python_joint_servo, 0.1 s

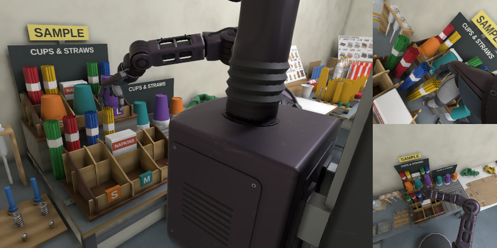R joints 123 43 -120 100 81 -48 48, 580 -140 198, 10 0 -100, 96 26 9, 53, tips 13 6 105, 20 72 105, 6 72 105, -8 34 55, -18 33 50. Torso joints 568. Base. Camera -65 258 452, 59 -71 -39, -75 -66 5
arm.servo_j([2.138, 0.748, -2.096, 1.745, 1.405, -0.836, 0.835])
arm.gripper.move(0.053)
arm.move_thumb(0.013, 0.006, 0.105)
arm.move_index(0.020, 0.072, 0.105)
arm.move_middle(0.006, 0.072, 0.105)
arm.move_ring(-0.008, 0.034, 0.055)
arm.move_little(-0.018, 0.033, 0.050)
torso.move(0.568)
base.move(0.000, 0.000, 0.000)

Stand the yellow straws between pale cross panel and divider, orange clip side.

arm.servo_j([2.041, 0.682, -2.024, 1.465, 1.695, -0.849, 0.394])
arm.move_index(0.020, 0.073, 0.105)
